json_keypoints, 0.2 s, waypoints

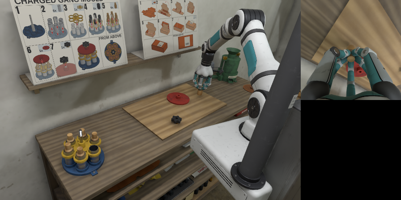R 664 -225 92, 1 0 -100, -6 100 0, 16, tips 0 -16 146, 15 -5 146, 10 13 146, -10 13 146, -15 -5 146. Base. Camera -305 629 723, 76 -40 -52, -42 -90 7
{"arm": {"points": [663.1, -225.1, 211.7, 665.0, -243.2, 91.7, 662.9, -207.3, 91.7], "thumb": [0.0, -15.6, 145.7], "index": [15.1, -4.9, 146.1], "middle": [9.6, 13.1, 145.9], "ring": [-9.6, 13.1, 146.2], "little": [-15.0, -5.0, 146.3]}, "base": [0.0, 0.0, 0.000]}

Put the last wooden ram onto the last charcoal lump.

{"arm": {"points": [640.0, -167.6, 221.2, 640.7, -177.8, 101.2, 639.1, -156.8, 101.3], "thumb": [0.0, -8.2, 141.8], "index": [3.2, -1.1, 139.4], "middle": [2.5, 3.7, 140.0], "ring": [-2.9, 3.7, 139.7], "little": [-3.1, -1.1, 139.6]}, "base": [-0.1, -0.1, 0.000]}
